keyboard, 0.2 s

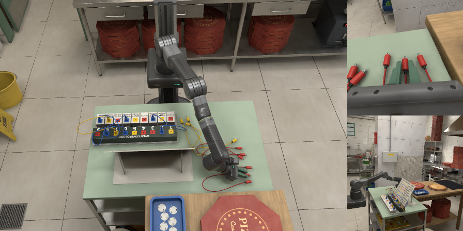R 357 1520 706, 82 58 -3, -4 0 -100, 14. Base. Camera 1536, -1 81 58, 100 1 0

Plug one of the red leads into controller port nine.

> r5 x14
